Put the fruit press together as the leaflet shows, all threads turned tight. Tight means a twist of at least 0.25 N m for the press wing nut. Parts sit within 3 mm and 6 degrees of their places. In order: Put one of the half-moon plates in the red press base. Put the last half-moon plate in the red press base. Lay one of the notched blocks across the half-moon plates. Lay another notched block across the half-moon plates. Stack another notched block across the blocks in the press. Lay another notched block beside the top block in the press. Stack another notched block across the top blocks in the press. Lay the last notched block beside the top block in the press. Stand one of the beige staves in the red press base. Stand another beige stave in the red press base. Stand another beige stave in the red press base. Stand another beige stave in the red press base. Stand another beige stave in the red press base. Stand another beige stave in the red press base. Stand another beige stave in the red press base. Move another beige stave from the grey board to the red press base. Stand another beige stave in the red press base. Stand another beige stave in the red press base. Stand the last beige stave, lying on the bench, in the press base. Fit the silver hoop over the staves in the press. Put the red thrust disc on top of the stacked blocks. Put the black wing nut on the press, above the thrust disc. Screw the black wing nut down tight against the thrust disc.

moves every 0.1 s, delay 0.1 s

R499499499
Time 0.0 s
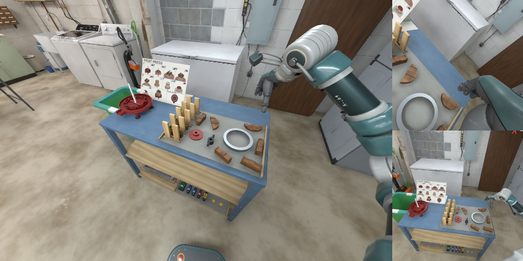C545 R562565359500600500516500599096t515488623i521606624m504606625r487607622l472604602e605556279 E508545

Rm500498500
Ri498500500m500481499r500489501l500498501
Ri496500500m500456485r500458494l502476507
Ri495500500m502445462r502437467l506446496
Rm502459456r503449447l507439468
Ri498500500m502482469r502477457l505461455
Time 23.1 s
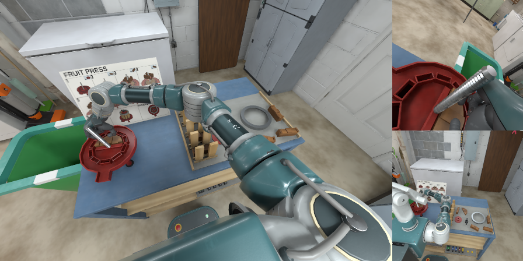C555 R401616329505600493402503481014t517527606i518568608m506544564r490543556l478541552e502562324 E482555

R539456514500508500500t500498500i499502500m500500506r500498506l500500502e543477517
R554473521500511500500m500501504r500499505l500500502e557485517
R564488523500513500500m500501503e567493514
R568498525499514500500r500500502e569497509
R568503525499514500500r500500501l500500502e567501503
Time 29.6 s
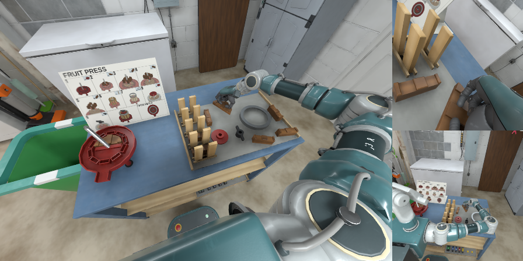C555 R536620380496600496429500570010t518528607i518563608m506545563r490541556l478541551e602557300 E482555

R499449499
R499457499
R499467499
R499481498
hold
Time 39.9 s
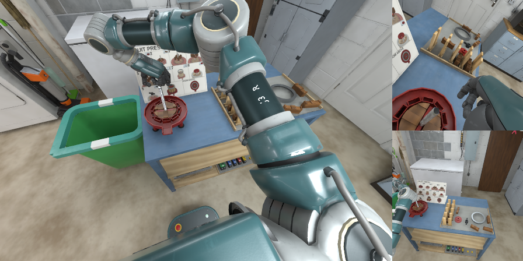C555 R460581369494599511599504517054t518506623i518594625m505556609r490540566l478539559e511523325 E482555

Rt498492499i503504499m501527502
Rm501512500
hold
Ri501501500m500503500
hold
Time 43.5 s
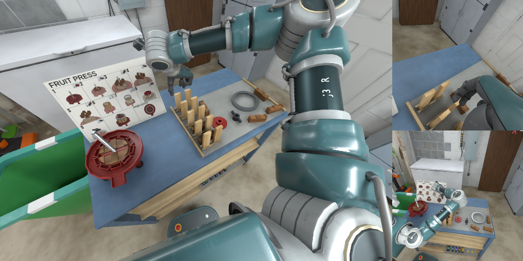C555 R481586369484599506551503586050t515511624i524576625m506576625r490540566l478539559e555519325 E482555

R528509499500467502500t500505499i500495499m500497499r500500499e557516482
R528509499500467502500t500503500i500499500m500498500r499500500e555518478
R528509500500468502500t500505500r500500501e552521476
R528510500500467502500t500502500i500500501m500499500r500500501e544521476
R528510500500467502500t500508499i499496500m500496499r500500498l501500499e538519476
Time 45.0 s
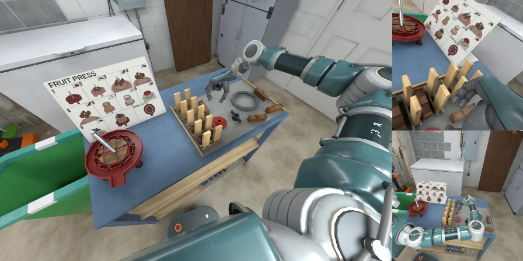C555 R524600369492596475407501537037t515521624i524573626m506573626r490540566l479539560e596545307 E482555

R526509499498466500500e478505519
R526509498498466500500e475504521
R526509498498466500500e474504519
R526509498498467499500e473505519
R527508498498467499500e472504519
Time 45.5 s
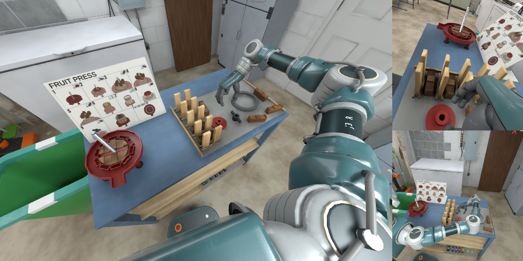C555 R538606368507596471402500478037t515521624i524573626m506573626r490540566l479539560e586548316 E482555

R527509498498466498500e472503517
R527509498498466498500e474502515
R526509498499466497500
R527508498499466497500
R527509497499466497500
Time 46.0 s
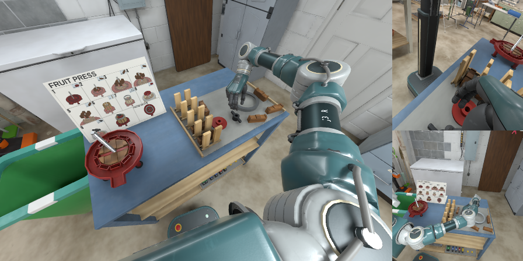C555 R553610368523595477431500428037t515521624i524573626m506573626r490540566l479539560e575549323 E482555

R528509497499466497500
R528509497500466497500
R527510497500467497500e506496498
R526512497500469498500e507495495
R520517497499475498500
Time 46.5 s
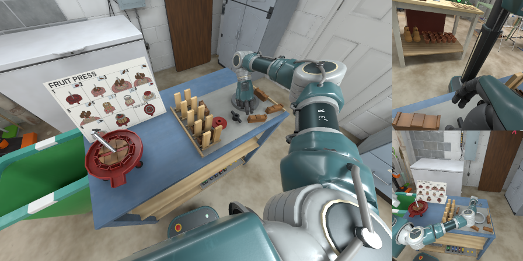C555 R567616368535593494483500402037t515521624i524573626m506573626r490540566l479539560e575549323 E482555

R513522498500484498500
R506517499500492499500
R502508499
hold
hold
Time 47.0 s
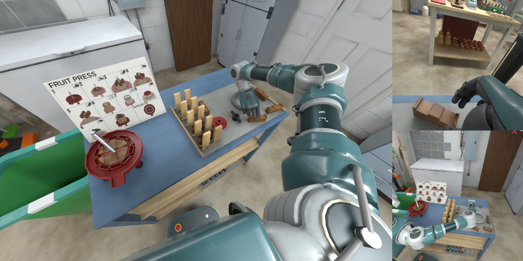C555 R574624368537593503509499400037t515521624i524573626m506573626r490540566l479539560e577550322 E482555

hold
hold
R502508497
R503517496
R503522496
R501519498501500500500
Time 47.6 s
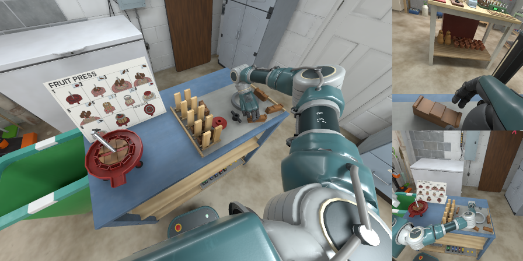C555 R575628367537593503509499400037t515521624i524573626m506573626r490540566l479539560e577552322 E482555

R499511499
R499503499
hold
Rt500503500i500497500m500497500
Rt500505500i500494500m500494500
Rt500505500
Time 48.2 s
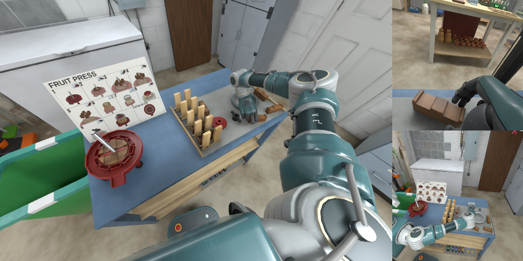C555 R575633367537593503509500400036t515521624i524573626m506572626r490540566l479539560e576555322 E482555

Rt500504500i500494500m500494500
Rt500504500i500494500m500494500
Ri500494500m500494500
Rt500501500i500499499m500499499
Rt501512497i499495498m500495497r500500499l500500499
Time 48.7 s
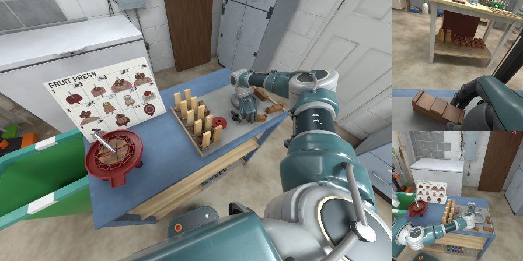C555 R575633367537593503509500400023t515526625i524564626m506564626r490540566l479539560e576555322 E482555

Rt502523493i498490496m500491495r500500497l501500497
Rt503529489i498487495m499487494
Rt502527490r500500497l501501497
Ri498486495m499486494r500500497l501500497
hold
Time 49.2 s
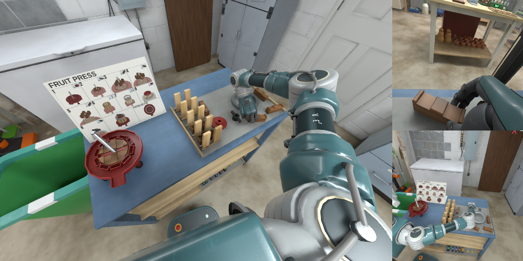C555 R575633367537593503509500400020t515528624i523564625m506563625r490540563l479540556e576555322 E482555

Rr500500497l500500498
hold
Ri499486496r500501497l500500498
hold
R499499498r500501498l500501498
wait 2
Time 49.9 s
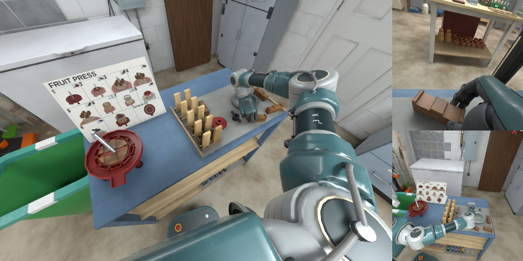C555 R575633367537593503509500400020t515528624i524564625m506563625r490541558l479540552e576555322 E482555

Rr499501499l500501499
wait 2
R499483498r500502499
R499466498
R498449498500501500500
R494442497e506473496
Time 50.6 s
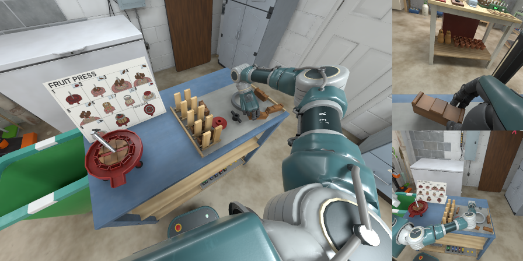C555 R575624367537593504509500400020t515528624i524564625m506563625r490543556l478541551e578552321 E482555

R484441495500504499500e497463500
R471446492500507499500e488458502
R454458488500510499500e480466506
R441472484500513500500e477478508
R433486482500515500500e475492511
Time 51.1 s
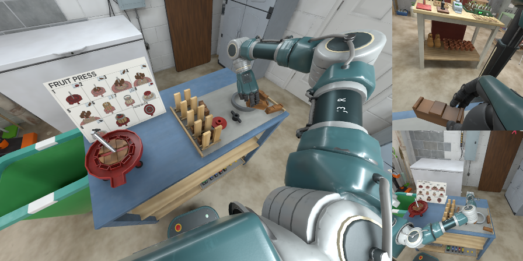C555 R560598363538593500498500400020t515528624i524564625m506563625r490543556l478541551e576534321 E482555

R430495482500517500500e474500512
R429499481500517500500e472503513
R428500480500517501500e472501511
R428500480500516501500e470501510
R428500480500516501500e469501509
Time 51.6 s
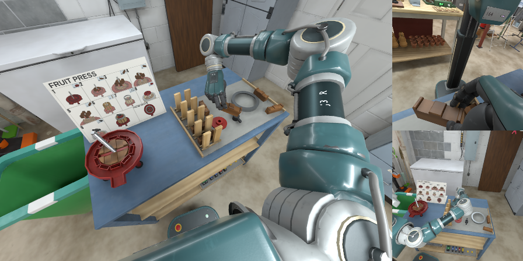C555 R525596354536592489470500405020t515528624i524564625m506563625r490543556l478541551e564531326 E482555

R428500481500517501500e468503509
R428499481500517501500
R428500481500517501500t503527490i497485495m500487495
R428500480501516501500e469515507
R429500480501516501500e470519506
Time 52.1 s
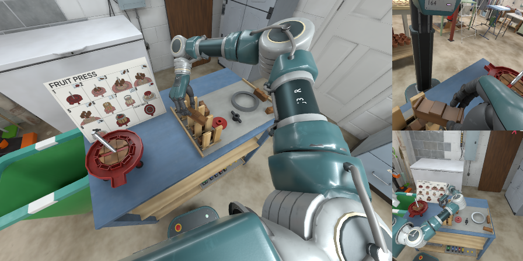C555 R493595346532592480447500415020t515528624i524563625m506563625r490543556l478541551e548532330 E482555

R428500480500517501500e468523505
R428500481500517501500e467525503
R428500481500517501500e463521501
R429499481501517501500e461512498
R429500480501517501500e458512496
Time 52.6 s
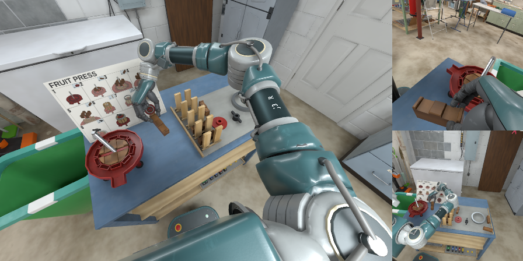C555 R453594336525592471423500436020t515528624i523564625m506563625r490543556l478541551e531541332 E482555

R429502480501517501500
R431508481500516501500
R442522484500514501500
R456536487500510501500
R475541493501506501500e479522492
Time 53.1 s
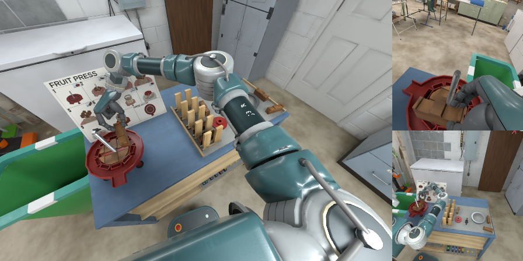C555 R421600328517592465409500458020t515528624i523564625m506563625r490543556l478541551e510547329 E482555

R489535497501503501500
R498521499
R500509499
hold
hold
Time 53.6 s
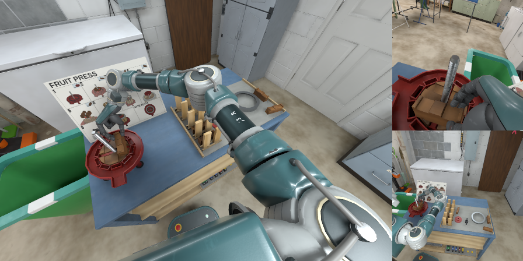C555 R416612327515593465408500461020t515528624i523564625m506563625r490543556l478541551e505554326 E482555

hold
hold
hold
R501501499
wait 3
R497502498494500501500
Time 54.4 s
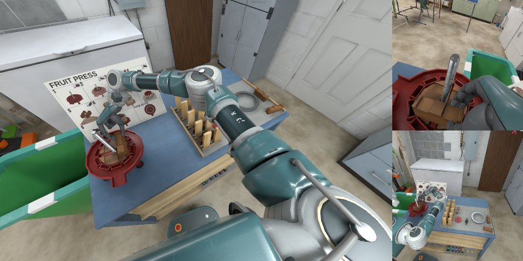C555 R416612327515593465408500461020t515528624i523564625m506563625r490543556l478541551e505555327 E482555

R494505498488500503500e486527491
R493508498485500503500e481535486
R494508497486499503500
R496507497490500502500
R498507497495500501500
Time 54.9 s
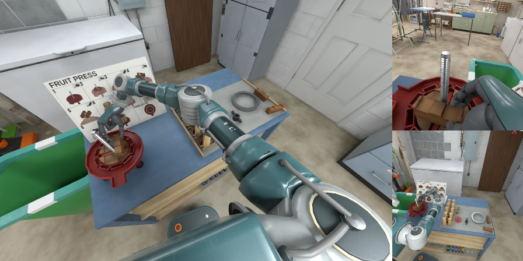C555 R414615326511584447408488462020t515528624i523564625m506563625r490543556l478541551e499565322 E482555

hold
R502502498
R501501499501500498500
R500502499502500496500
R498501497503500494500
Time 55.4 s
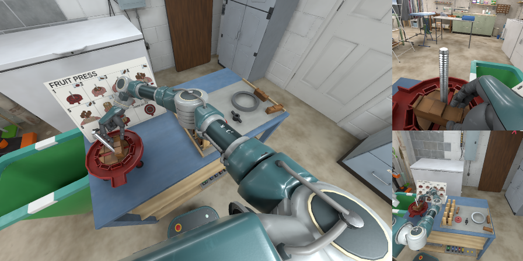C555 R413616326512583445408488462020t515528624i523563625m506563625r490543556l478541551e496568320 E482555

R498501497503500493500
R498502497502500495500
R499503498
R500502498501499499500
hold
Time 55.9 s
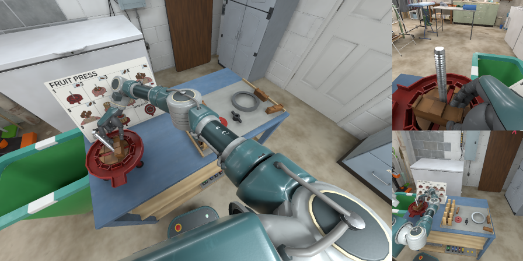C555 R413617326518583447408496462020t515528624i523563625m507563625r490543556l478541551e492566318 E482555

hold
hold
R500500499
R500499499
R501499499
R502500499t502521493i499489496m499490496
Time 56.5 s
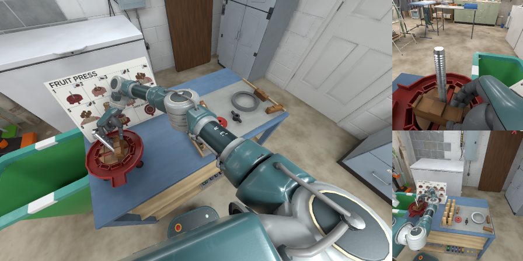C555 R413617326519583448408497461020t516528624i523563625m507563625r490543556l478541551e490566317 E482555

Rt501507498i500496499m500497499
Rt500499500i500501500m500501500
Rt500499500i499501500m500501500
Rt500499500i499502500m500502500
Rt500498500i500502500m500502500
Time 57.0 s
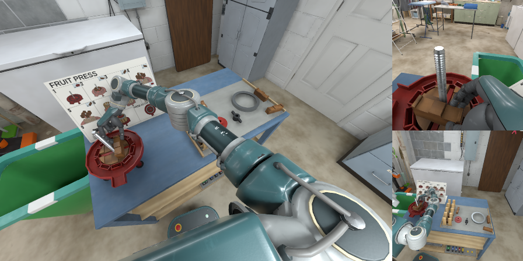C555 R413617326519583448408497461025t516526624i523566626m507565626r490543556l478541551e491566317 E482555

Rt500496500i500505500m500506500r500499501l500499501
Rm500505500r500499502l501498503
Rt500499500m500503500r500498506l501498505
Rr500499504
R501497498r500499506
R501486498r500499505l500500503
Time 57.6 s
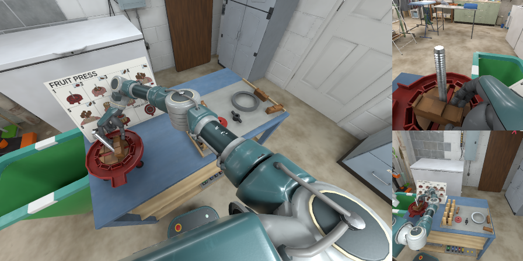C555 R413617326519583448408497461033t516523624i523570626m507571626r490541561l479539555e491566317 E482555

R502473499500501500500
R509461503500504501500l500500503
R519459507501508501500t499497500i500503500m500503500r500500501
R534470514502515501500e564482531
R546486518503520500500
